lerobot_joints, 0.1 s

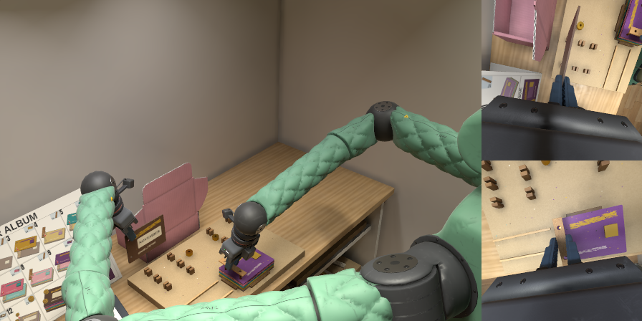R joints 91 3 -107 101 -114 71 87, 661 274 918, 33 11 -94, 30 -95 0, 17. L joints 68 66 -66 90 -84 81 -52, 820 512 1010, 10 -33 -94, -95 -30 0, 2. Torso joints 717. Camera -368 818 1942, 75 -42 -51, -50 -87 -2
{"right_j1.pos": 90.7, "right_j2.pos": 2.7, "right_j3.pos": -106.6, "right_j4.pos": 100.6, "right_j5.pos": -114.2, "right_j6.pos": 71.1, "right_j7.pos": 87.4, "right_grip.pos": 15, "left_j1.pos": 68.2, "left_j2.pos": 65.9, "left_j3.pos": -65.8, "left_j4.pos": 89.5, "left_j5.pos": -83.6, "left_j6.pos": 81.2, "left_j7.pos": -51.7, "left_grip.pos": 2, "t1.pos": 716.9}

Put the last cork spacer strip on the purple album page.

{"right_j1.pos": 90.3, "right_j2.pos": 2.7, "right_j3.pos": -106.9, "right_j4.pos": 100.5, "right_j5.pos": -114.6, "right_j6.pos": 71.0, "right_j7.pos": 87.5, "right_grip.pos": 0, "left_j1.pos": 68.1, "left_j2.pos": 65.9, "left_j3.pos": -65.8, "left_j4.pos": 89.5, "left_j5.pos": -83.6, "left_j6.pos": 81.1, "left_j7.pos": -51.8, "left_grip.pos": 0, "t1.pos": 716.4}
